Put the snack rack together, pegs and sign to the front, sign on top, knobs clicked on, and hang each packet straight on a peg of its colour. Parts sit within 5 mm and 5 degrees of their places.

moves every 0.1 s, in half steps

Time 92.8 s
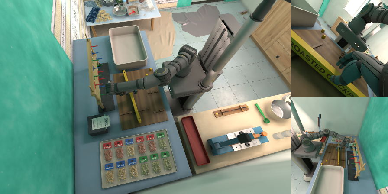C564 R483730373506599511595491531033t512516604i518561605m503562606e531666367

R502542501
R501532503
R499522502
hold
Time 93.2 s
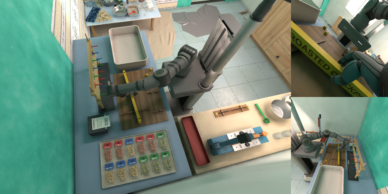C564 R483736373505599511595492531033t512516604i518561605m503562606e531669367

hold
hold
Rt500502501i500497500m500497500
Rt500505501i500495500m500494500
Rt500505500
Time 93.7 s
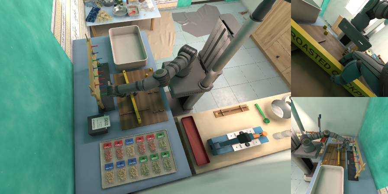C564 R483737373505599511595492531028t513518605i518559605m503559606e531669367

Rt500506500i500495500m500494500
Rt500506500i500495500m500494500
Ri500495500m500494500
Rt500505500i500495500
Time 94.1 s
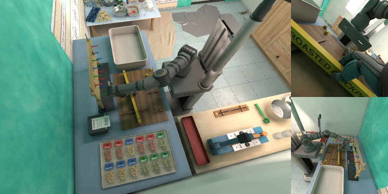C564 R483736373505599511595492531016t513524605i518553605m503553606e531669367

Rt500501499i500498500m500498499
Rt501510497i499496498m501496498
Rt502518494i499491496m501494497
Rt502523491i499487495m501492496
Rt502522492
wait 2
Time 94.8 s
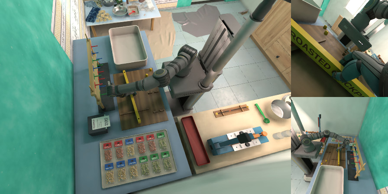C564 R483737373505599511595492531013t513526604i518551605m504551605e531669367

hold
R502488501
R502474501
R501450503
R499428502e511468495
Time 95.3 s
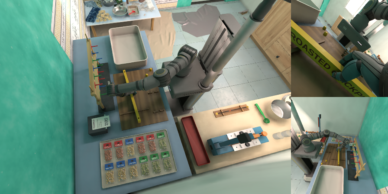C564 R483734373505599511595492531013t513526604i517551605m504551605e531667367

R499408502500498500500e512464493
R501398506500496500500e514450497
R505392511501488498500e516436501
R506390516501478498500e521424505
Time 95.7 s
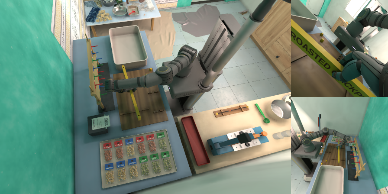C564 R483718374505599511594492533013t513526604i517551605m504551605e533660366

R509386526501468498500
R510384531501460498500
R514382536501454498500
R513382538503452499500
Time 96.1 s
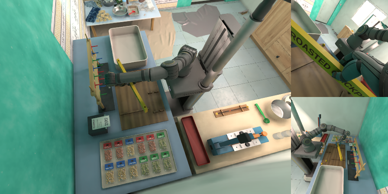C564 R485700378503599512586491551013t513526604i517551605m504551605e539647366

R515382539503450499500
R513384538503450499500
R511388537504450498500
R507392536502450497500
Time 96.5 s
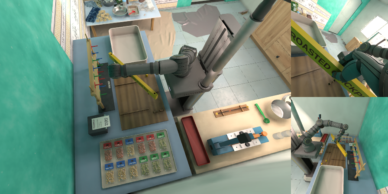C564 R487682384499599513568491572013t513526604i517551605m504551605e549636367

R504400534501450498500
R500408532501450498500
R497418529503450499500
R491426528503450499500
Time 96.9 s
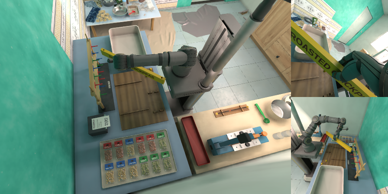C564 R487666389496599513546490588013t513526604i517551605m504551605e556628371

R486436524503450499500
R481444524502450501500
R477454520502450501500
R473462518502450501500
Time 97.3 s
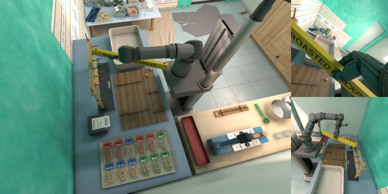C564 R484657392493599513519489597013t513526604i517551605m504551605e562622375

R468470515502450501500
R465478515500450500500
R461486512500450500500
R459490511500450500500
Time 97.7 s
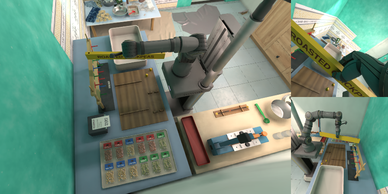C564 R479653394489599511492488599013t513526604i517551605m504551605e565617380

R457494510502450501500
R457494510502450501500
R456496508502450501500e509484530
R456496508502450501500e507484532
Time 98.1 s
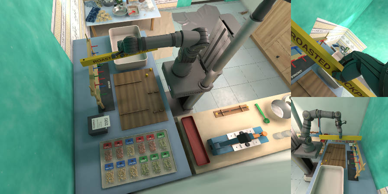C564 R472652395486599508465487593013t513526604i517551605m504551605e567614386

R456496508500450500500
R457494510500450500500
R456494511500450500500
R457494510502450501500
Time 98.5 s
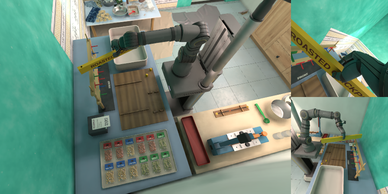C564 R465652396485599504440487579013t513526604i517551605m504551605e567612391

R456496508502450501500
R456494508501450503500
R454494510499450502500
R454494510499450502500
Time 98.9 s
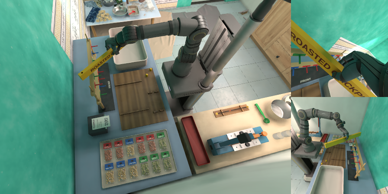C564 R458651397484599501421486560013t513526604i517551605m504551605e565610398

R456494511500450500500
R454494510502450501500
R454494510502450501500
R454494510501450503500m499493498
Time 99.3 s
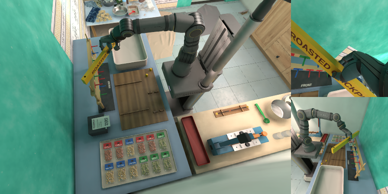C564 R451650399484599497408486535013t513526604i517551605m504551605e562610402

R454496510499450502500
R454494510499450502500
R454494510500448500500
R454496510502448501500
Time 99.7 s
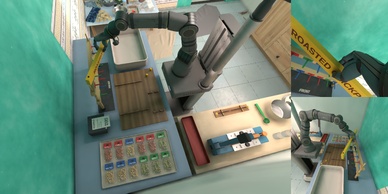C564 R444650400485599492401486509013t513526604i517551605m503551606e555611403

R454496507502452501500
R451498505500456500500
R444500501499464502500
R437504496499474502500
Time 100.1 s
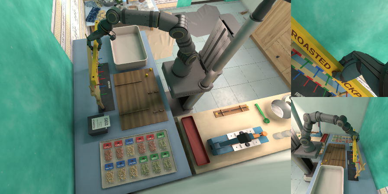C564 R436650400488599489402486484013t513526604i517551605m502551606e544615405

R432510493499484502500
R433512488
R443512488
R458508491
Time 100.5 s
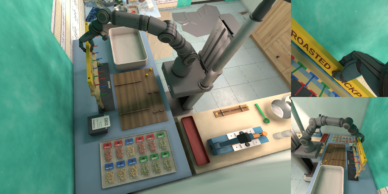C564 R426651398488599488404486477013t513526604i517551605m502551606e532624405

R476504496
hold
hold
R499498502
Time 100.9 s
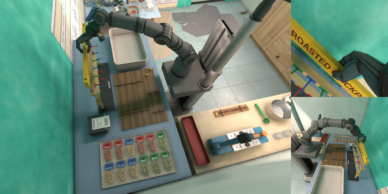C564 R423652398488599488404485477013t513526604i517551605m502551606e529627406

hold
hold
Rt501521492m501493497
hold
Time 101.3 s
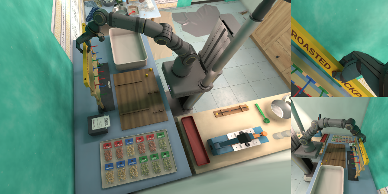C564 R422652398488599488404485477013t513526604i517551605m503551606e529627406

R500500500500498500500
R498502499497496498500
R498508499
R497512501495496497500
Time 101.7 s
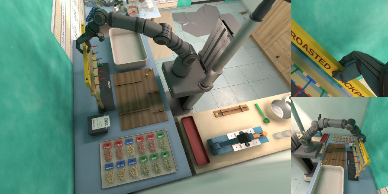C564 R422653398489598487404486476013t512526604i517551605m503551606e528627406

R498514503
R498512503
hold
R501504503
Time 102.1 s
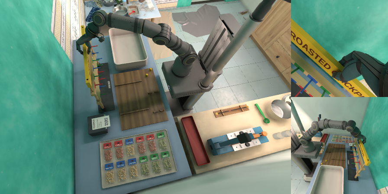C564 R422655398490598486404486475013t512526604i517551605m503551606e527628407

hold
hold
R500498500
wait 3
R502498504
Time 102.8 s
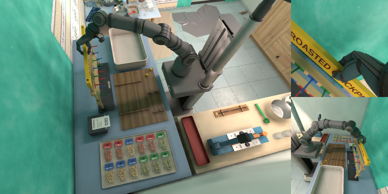C564 R422655398490598486404486475013t512526604i517551605m503551606e528628407

R504498505
R505498503
R505500503
R504500501
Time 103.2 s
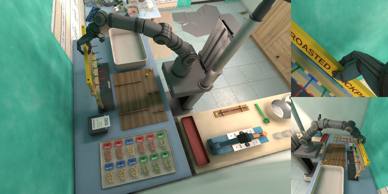C564 R423655398490598486404486475013t512526604i517551605m503551606e528627407

R504498498
hold
R503498499
hold
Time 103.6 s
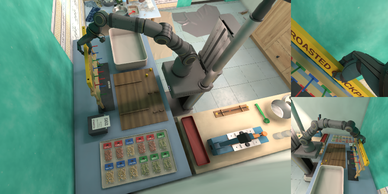C564 R423655398490598486404486475013t512526604i517551605m503551606e529627407

hold
R501498503
hold
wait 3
R497504498500502500500
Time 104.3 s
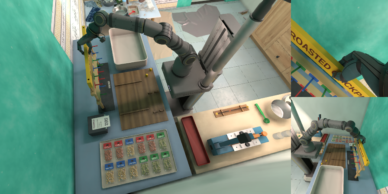C564 R423655398490598486404486475013t512526604i517551605m503551606e529626407

R493510496500504500500
R493514496502506501500
R496512499m500492496
R499508502
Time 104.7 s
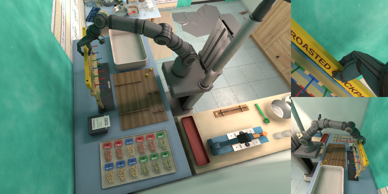C564 R422657397489598486404486477013t512526604i517551605m503551606e529627406

R501502503502500501500
R499500502
hold
hold
hold
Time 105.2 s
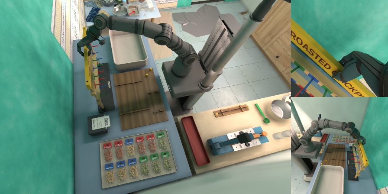C564 R422658398489599487404486477013t512526604i517551605m502551605e529627405

R500504500501500498500
R500514500502500494500
R498534499503498492500
R498550499504498491500
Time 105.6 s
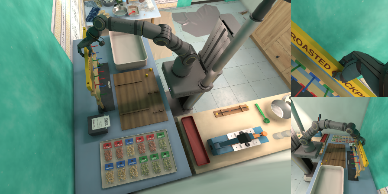C564 R422661397491599488403489477013t512526604i517551605m502551605e528628405

R498558499
R498556499502500494500
R500542500
R500530500t501516495i500491497m501495498
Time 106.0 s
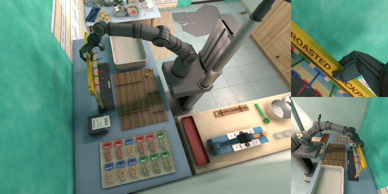C564 R422670397495599489403492476013t512526604i517551605m502551605e527629405

Rt500505498i500497499m500498499
Rt500499500i500501500m500501500
Rt500499500i500501500
Rt500499500i500502500m500502500
Rt500498500i500502500m500502500
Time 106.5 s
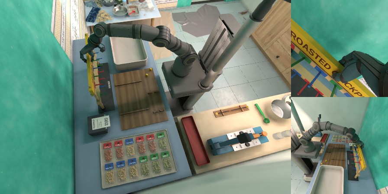C564 R422671397495599489403492476017t512524604i518554605m502554606e527629404

Rt500495500i500506500m500507500
Rt501494500i500507500m500507500
Ri500505500m501505500
hold
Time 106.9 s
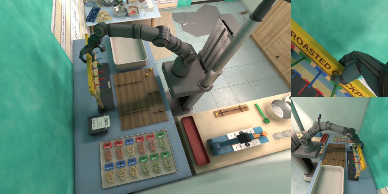C564 R422671397495599489403492476030t513518604i518560605m503560606e527629404

hold
hold
R499488502
R501474503
R508454506501496498500
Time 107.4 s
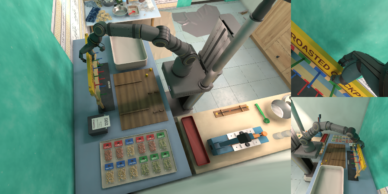C564 R422669397495599489403492476030t513518604i518560605m503561606e527629405

R523442509503488495500t500498500i500503500m500503500
R553452519507470486500t500495500i500505500m500505500e509488516
R585472528509452477500e517480521
R611494536511436469500t500497500
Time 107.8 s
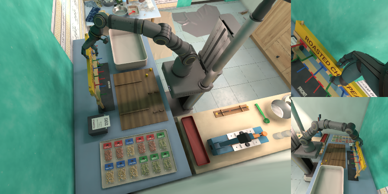C564 R431662400504600493408501460039t513514604i518565605m503565606e528627407

R624508541511428466500
R628524539509426465500
R623538535505428467500
R616556533500432468500
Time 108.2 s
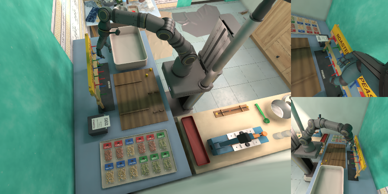C564 R451666407522597504432518429040t513513604i518565605m503565606e532623411

R609572528494436469500
R600588527489442470500
R594602522486446471500
R587612521483448472500
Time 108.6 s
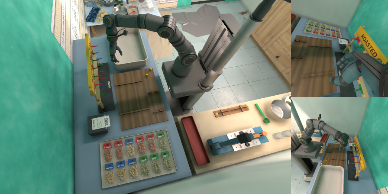C564 R467680411535593508462522410040t513513604i518565605m503565606e533622413

R586618520482450473500
R584620518480450472500e468530505
R584620518480452472500
R584620518480452472500
